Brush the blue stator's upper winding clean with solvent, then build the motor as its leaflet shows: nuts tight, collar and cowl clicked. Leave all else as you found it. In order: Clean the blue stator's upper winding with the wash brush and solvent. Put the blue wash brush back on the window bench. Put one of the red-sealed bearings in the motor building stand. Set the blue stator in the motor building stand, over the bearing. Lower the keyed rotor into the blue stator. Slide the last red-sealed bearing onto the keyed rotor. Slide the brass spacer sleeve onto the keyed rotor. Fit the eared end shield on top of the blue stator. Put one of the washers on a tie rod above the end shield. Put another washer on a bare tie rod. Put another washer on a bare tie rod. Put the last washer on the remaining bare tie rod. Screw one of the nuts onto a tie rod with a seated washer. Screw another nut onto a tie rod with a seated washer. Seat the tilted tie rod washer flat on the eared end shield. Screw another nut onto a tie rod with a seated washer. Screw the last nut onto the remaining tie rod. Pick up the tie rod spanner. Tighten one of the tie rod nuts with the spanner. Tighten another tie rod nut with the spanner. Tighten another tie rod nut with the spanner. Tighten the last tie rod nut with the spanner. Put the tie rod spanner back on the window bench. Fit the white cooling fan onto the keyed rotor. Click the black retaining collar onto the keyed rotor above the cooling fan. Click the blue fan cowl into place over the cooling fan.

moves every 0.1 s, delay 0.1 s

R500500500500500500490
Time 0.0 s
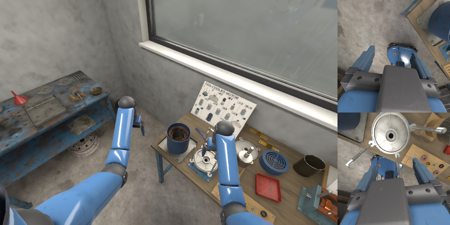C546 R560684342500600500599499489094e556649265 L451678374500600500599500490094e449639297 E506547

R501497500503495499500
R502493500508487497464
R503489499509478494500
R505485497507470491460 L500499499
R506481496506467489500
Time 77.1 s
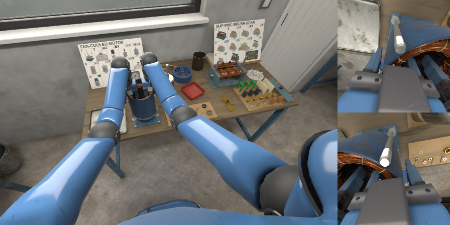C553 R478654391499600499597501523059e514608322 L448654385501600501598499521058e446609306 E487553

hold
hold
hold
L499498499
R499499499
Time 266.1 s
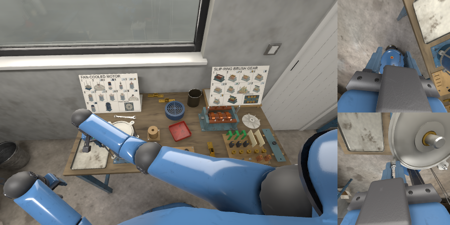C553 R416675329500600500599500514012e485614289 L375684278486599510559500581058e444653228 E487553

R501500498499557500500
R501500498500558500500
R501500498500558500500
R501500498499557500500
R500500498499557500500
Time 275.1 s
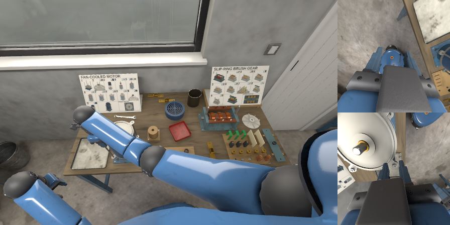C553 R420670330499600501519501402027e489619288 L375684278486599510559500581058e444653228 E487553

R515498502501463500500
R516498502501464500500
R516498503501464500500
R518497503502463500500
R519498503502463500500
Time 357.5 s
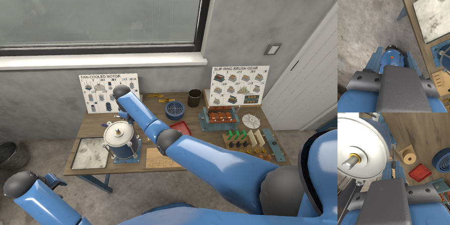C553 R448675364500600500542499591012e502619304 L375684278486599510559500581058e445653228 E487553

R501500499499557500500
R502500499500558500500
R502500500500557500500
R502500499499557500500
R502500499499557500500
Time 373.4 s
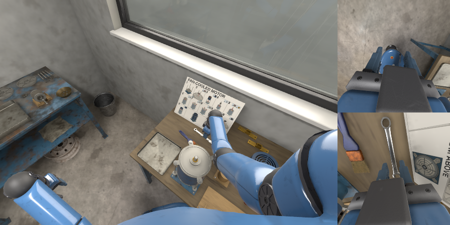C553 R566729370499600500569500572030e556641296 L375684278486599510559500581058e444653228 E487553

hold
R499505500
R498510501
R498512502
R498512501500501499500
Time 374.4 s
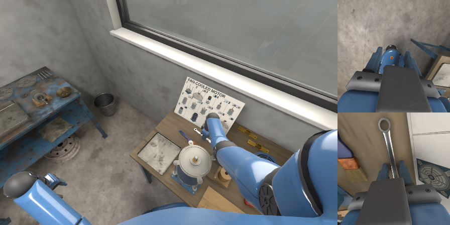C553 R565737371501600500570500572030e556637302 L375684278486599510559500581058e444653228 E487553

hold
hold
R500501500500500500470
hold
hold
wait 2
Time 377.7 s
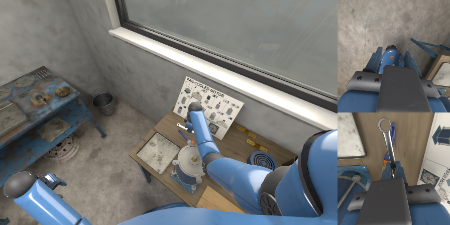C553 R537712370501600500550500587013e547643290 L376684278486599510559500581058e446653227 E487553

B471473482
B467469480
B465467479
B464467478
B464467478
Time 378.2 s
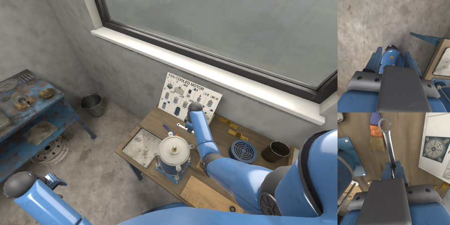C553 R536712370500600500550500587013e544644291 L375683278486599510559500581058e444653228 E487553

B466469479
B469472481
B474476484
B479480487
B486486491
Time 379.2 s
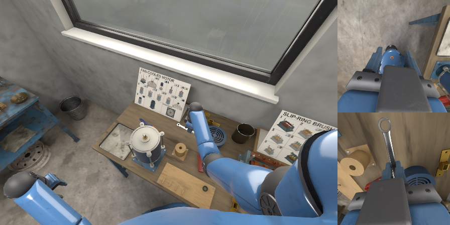C553 R536712370500600500550500587013e545644291 L375684278486598510559500581058e444653228 E487553

hold
hold
hold
hold
hold
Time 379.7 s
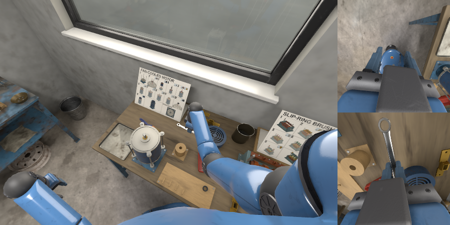C552 R536712371500600500550500587013e544644292 L375683278486598510559500581058e444653229 E487553

R498491494500497500500
R498480487500492500500
R497468480501487500500
R495459475503482500500
R492454472506479500500
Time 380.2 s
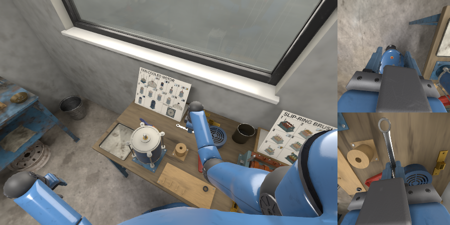C553 R535704365500600501539499592013e545646285 L375684278486599510559500581058e444653228 E487553

R488453470508477500500
R481454470509477500500
R475457471510480501500
R467464472509485502500
R458471473507490504500
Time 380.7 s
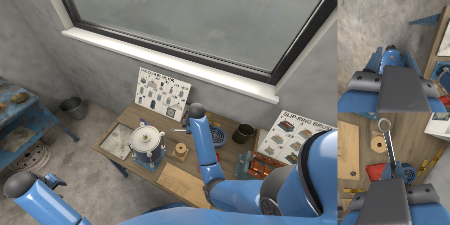C553 R526679350497598517500483599013e546651268 L375684278486599510559500581058e444653228 E487553

R451479475504495505500
R446486478502499506500
R444492479499500506500
R443496480497500505500
R442499481497497503500
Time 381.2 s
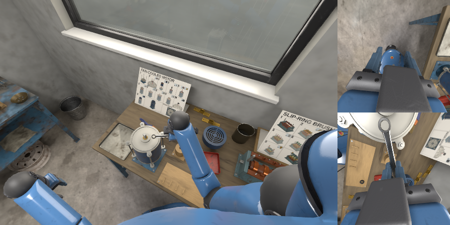C553 R500669337487596524493475597013e543652263 L375684278486599510559500581058e444653228 E487553

R442501481497492501500
R443501480497485499500
R443502479498479497500
R446502479500472496500
R449502480501466495500
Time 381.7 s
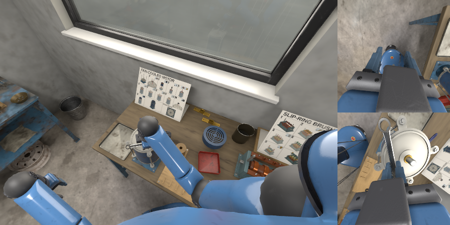C553 R469669326484597516473480594013e530649269 L375684278486599510559500581058e444653228 E487553

R454502481500464494500
R460502482500464493500
R467503483499464492500
R473504485498467491500
R483507490496478491500
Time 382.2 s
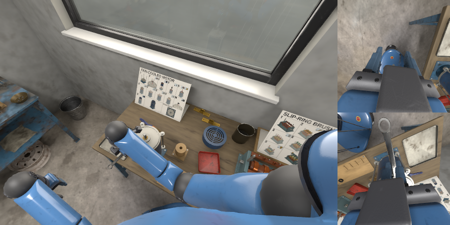C553 R445671316490599506418488556013e514643273 L375684278486599510559500581058e444653228 E487553

R492509495496488493500
R498506498498495496500
hold
hold
hold
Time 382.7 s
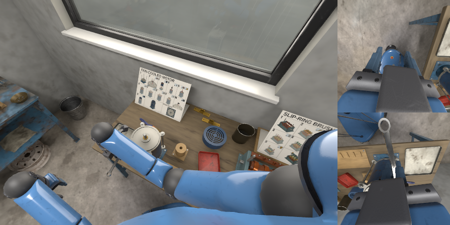C553 R441674313500600500407500536013e507639275 L375684278486599510559500581058e444653228 E487553

hold
R500500499
R502500498
R502501498
R502502500
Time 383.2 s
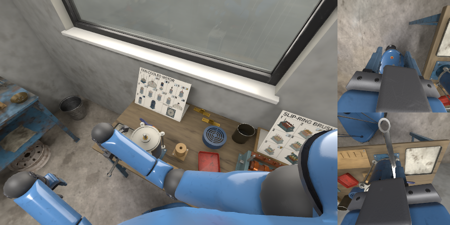C553 R441674312500600500407500536013e508639275 L375684278486599510559500581058e445653228 E487553

R501504501
R500504502
R500503502500501500500
R499501503500503500500
R498500504500504500500
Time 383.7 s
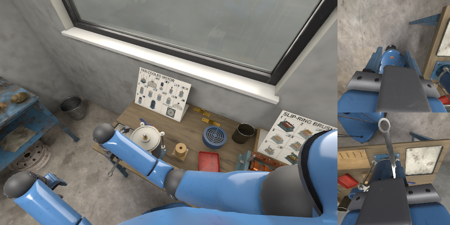C553 R441676313500600500407500537013e508639275 L375684278486599510559500581058e444653228 E487553

R498500506500505500500
R498500507500506500500
R498500508500506500500
R499500507500505500500
R500500506500503500500
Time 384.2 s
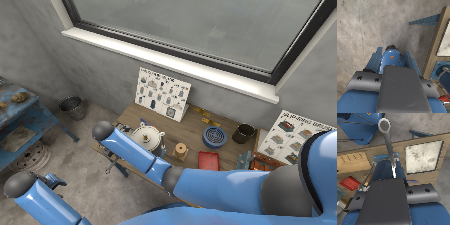C553 R440676315500600500411500546013e507638277 L375684278486599510559500581058e444653228 E487553

R500500507500503501500
hold
hold
R500500507501502500500
hold
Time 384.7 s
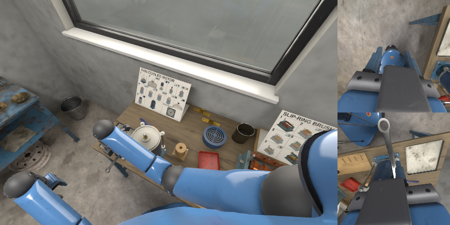C552 R439676316500600499412500547013e506638278 L375684278486598510559500581058e444653229 E487553

R501500502500500500500
hold
R501500503501500500500
hold
R501500503
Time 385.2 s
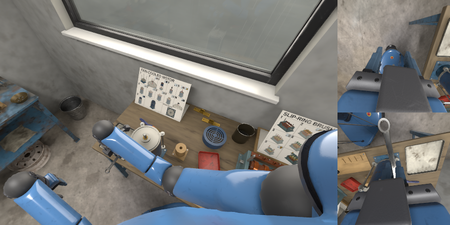C553 R440676316500600499412500547013e506638277 L375684278486599510559500581058e444653229 E487553

hold
R502500503501499500500
R505500504502495500500
R507500505502492500500
R504500505501496500500
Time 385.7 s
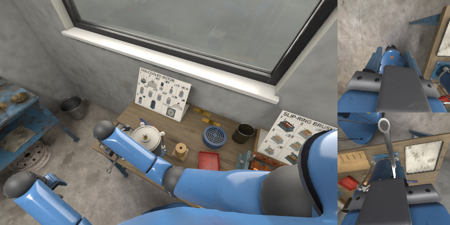C552 R441676316500600501409499542013e507638277 L375684278486599510559500581058e445653229 E487553

R500500503500502499500
R498500504500507499500
R497500505500509500500
R497500505501508500500
R498500504501507500500
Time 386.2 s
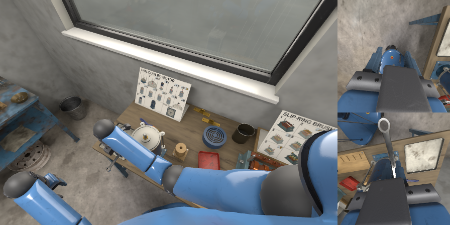C552 R440676318500600500412500548013e507638278 L375684278486599510559500581058e445653229 E487553

R500499503501503500500
R502499502501498500500
hold
hold
hold
R498499504500507500500
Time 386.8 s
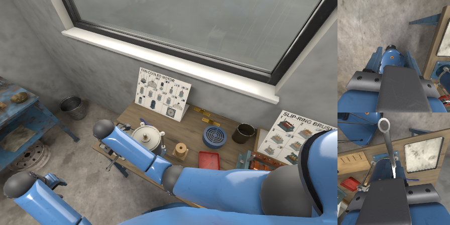C552 R440676318500600501413500548013e506638278 L375684278486599510559500581058e445653229 E487553

R493499507499516500500
R489499512500526500500
R486499516500533500500
R486499520501536500500
R488499522501536500500
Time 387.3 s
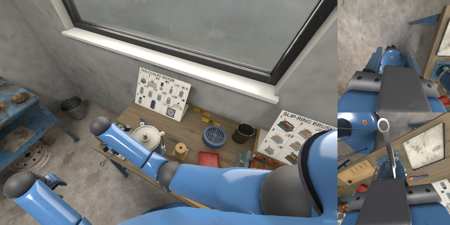C552 R435676321500600499433501574013e502634281 L375683278486598510559500581058e444653229 E487553

R491499525502536501500
R493499526502537501500
R496499528502537500500
R499499529502537500500
R503499530502537500500
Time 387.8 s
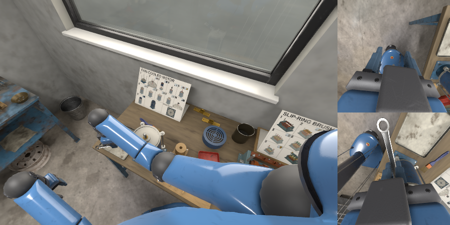C552 R431676331500600498491502600013e497627288 L375684279486598510559500581058e444653229 E487553

R506499530502538500500
R510499530502538499500
R513499529502537499500
R516499527503536499500
R518499525503534498500
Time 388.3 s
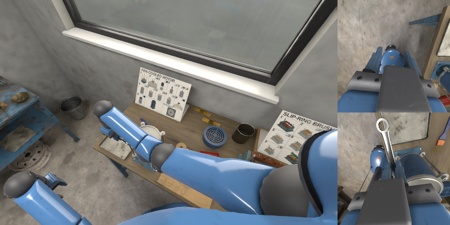C552 R433676341499600497552503585014e498624294 L375684279486599510559500581058e445653230 E487553

R519499522503529498500
R518499519502523498500
R515499515502515498500
hold
hold
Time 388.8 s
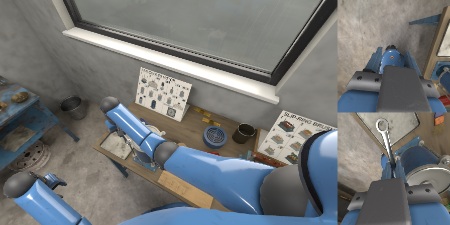C552 R438676345498600498580503559014e501625296 L376684279486599510559500581058e446653230 E487553

R505499508503499497500
R500499504504492498500
R497499505503493499500
R496499508
R493497511
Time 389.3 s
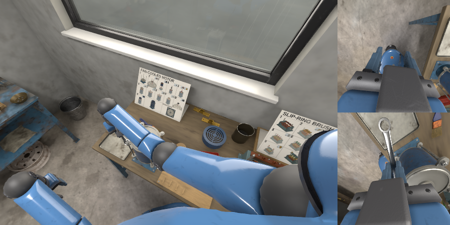C552 R435676344500600500577501564013e497623294 L375684278486598510559500581058e444653229 E487553

R490494513502497500500
R488489516503496501500
R494490514501491500500
R500490510500482500500
R507490509501472500500
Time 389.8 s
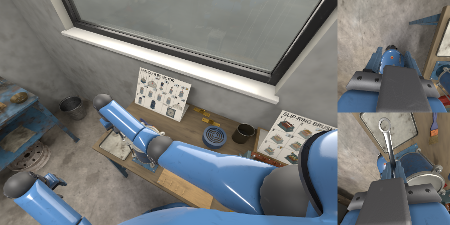C553 R432673349500600501572499570013e494617297 L375684278486599510559500581058e445653228 E487553

R513493507501467500500
R515497506500466499500
R517501507500465499500
R517502507500465499500
R515502506499467499500
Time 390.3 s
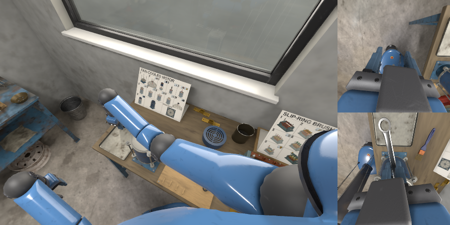C552 R438670354500600501519499598013e497619300 L375684278486598510559500581058e444653229 E487553

R513503505500471499500
R508505503500481500500
R504507501500491500500
R501504500501497500500
hold
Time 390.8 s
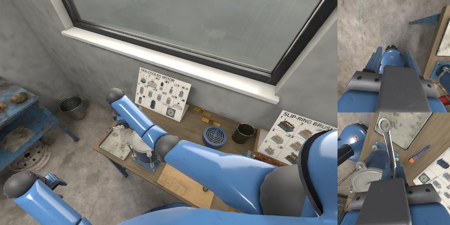C553 R443673356500600500476500597013e500621300 L375684278486599510559500581058e444653228 E487553

hold
R500500500
hold
R499499497499499501500
R498499495498499501500
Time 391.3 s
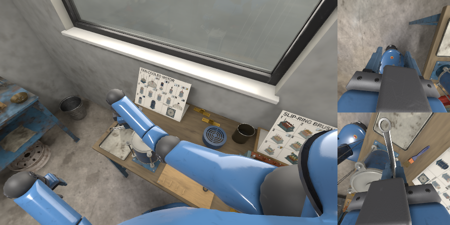C553 R444674355500600501475499597013e501622299 L375684278486599510559500581058e444653228 E487553

R499501496
R500503498
R501505499
R501505500
R502503501
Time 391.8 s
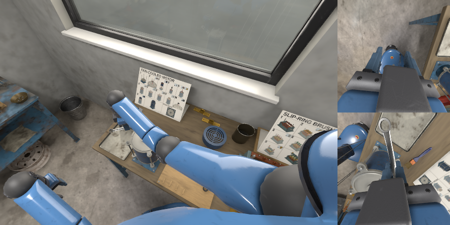C553 R443675354500600499474500597013e501622299 L375684278486599510559500581058e444653228 E487553

R502502502
R502501503500503500500
R502499505500505500500
R503499506500505500500
R504500506500505500500
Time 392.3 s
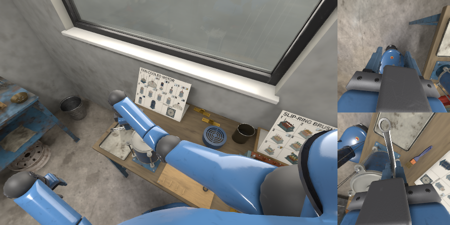C553 R444676356499600499479501598013e501622300 L375684278486599510559500581058e445653228 E487553

R505500507501505499500
R507500507501504499500
R509500507501503499500
R502500501500500500500 B500500500
R503500499500498499500
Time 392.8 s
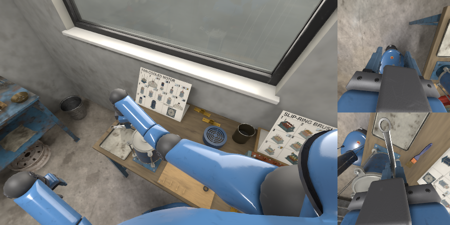C552 R445676358498600499487501599013e502621301 L376684278486599510559500581058e445653229 E487553

hold
hold
hold
hold
R504500500501499499500
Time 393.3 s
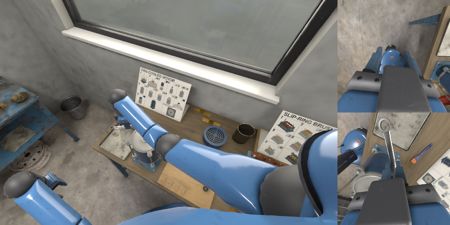C553 R444676357499600499485501599013e502621301 L375684278486599510559500581058e445653228 E487553

R507500497501494498500
R509500496501492498500
R507500505501504498500
R506499514501519498500
R506499516500521498500
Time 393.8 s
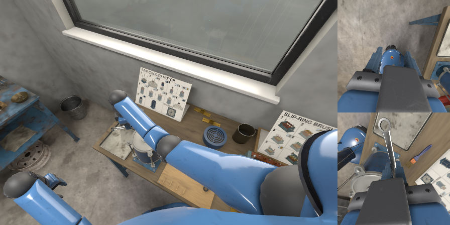C552 R445676357499600500486500599013e502622300 L375684278486599510559500581058e445653229 E487553

R507500512500516498500
R508500507501509498500
R508500504
R508500502
hold
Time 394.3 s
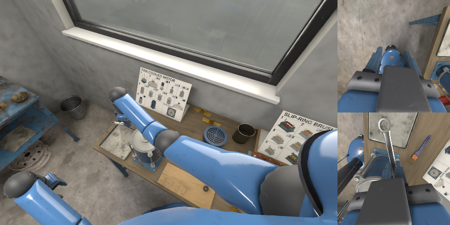C553 R444676361499600500506500600013e501618303 L375684278486599510559500581058e445653228 E487553

hold
R509500505500506498500
R509500509500512498500
R509500510500514498500
R510500509500513498500
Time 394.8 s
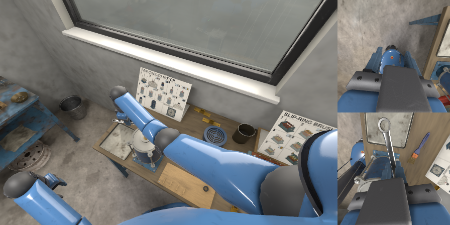C553 R444676363499600501517500599013e501617304 L376684278486599510559500581058e445653228 E487553

R509500505500507498500
hold
hold
R509500504500506498500
R510500507500511498500
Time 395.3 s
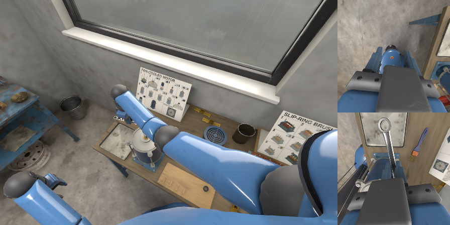C553 R445676365499600501528499596013e500615306 L375684278486599510559500581058e445653228 E487553

R510500508500513498500
R510500508500513498500
R510500505499508498500
hold
hold
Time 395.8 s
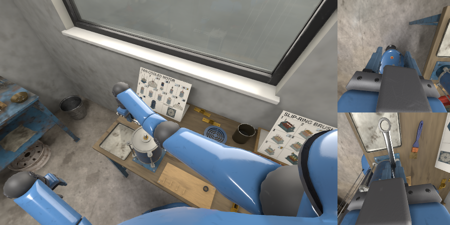C553 R446676368499600501546500589013e500612308 L375684278486599510559500581058e445653228 E487553

hold
R509500502500505498500
R511500506500511498500
R512500507499513498500
R512500506499512498500
R511500503500507497500
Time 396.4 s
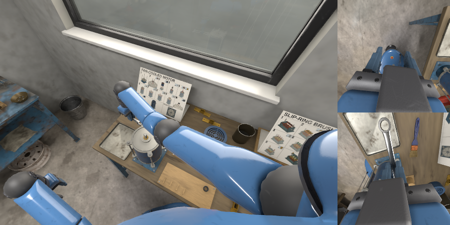C553 R447676371499600501558500581013e500610310 L375684278486599510559500581058e445653228 E487553

R509500500500502497500
hold
R508500498
hold
hold
R510500501499505498500
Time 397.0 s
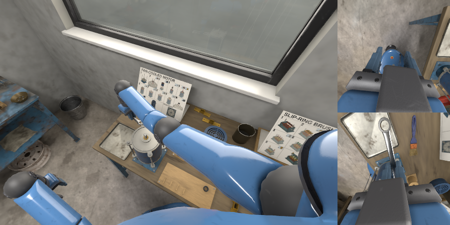C553 R448676372499600501564499577013e500610310 L375684278486599510559500581058e445653228 E487553

R512500504499511498500
R513500504499513498500
R513500503499512498500
R510500501500507499500
hold
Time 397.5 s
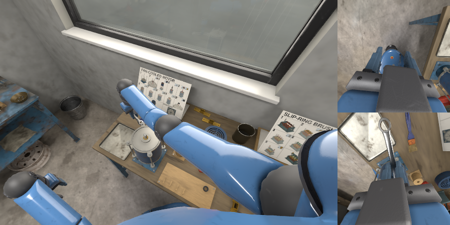C553 R451676374501600500577499564013e501608312 L375684278486599510559500581058e445653228 E487553

hold
hold
hold
hold
R499499500500495500500
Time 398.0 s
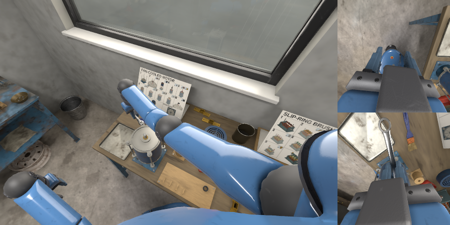C553 R451676374501600500578499562013e501609312 L375684278486599510559500581058e445653228 E487553

R498499498500491500500
R501499499
R504499500500500500500
R506499502500505499500
R507500503501507499500
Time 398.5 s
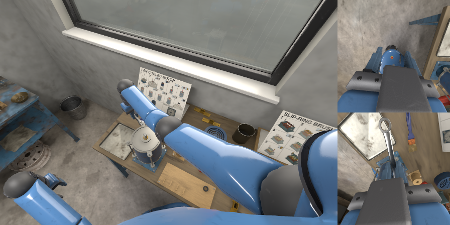C553 R451676374500600500575500566013e501610312 L375684278486599510559500581058e445653228 E487553

R506499503501507500500
R505500503500505500500
R502500502500500500500
R500499501501496499500
R500499500
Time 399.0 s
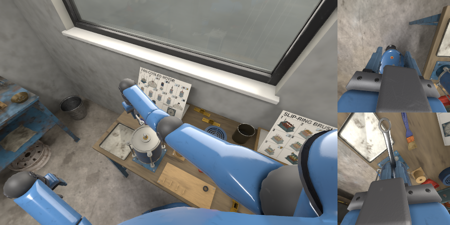C552 R453676374501600500581500558013e502610312 L375684278486599510559500581058e445653229 E487553

hold
R502500501500499500500
hold
hold
R505500504500506500500
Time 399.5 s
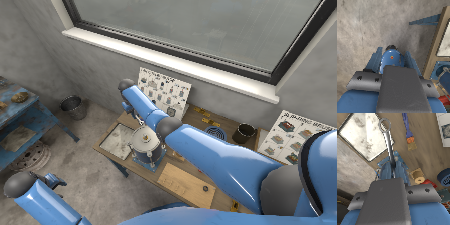C553 R452676374501600500580499561013e502610312 L375684278486599510559500581058e445653228 E487553

R510500506500515501500
R516500509500524501500
R520500509500531500500
R523500508500534500500
R525500505500535499500
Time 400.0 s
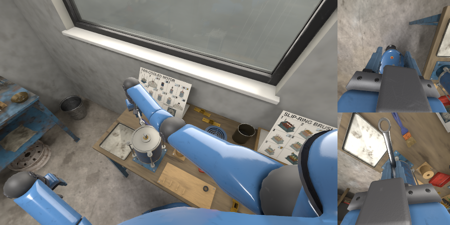C553 R457676377499600500595501531013e505612313 L375684278486599510559500581058e445653228 E487553

R526500502500536499500
R526500499500536499500
R526500495500536498500
R526500492499536498500
R525500488499537498500
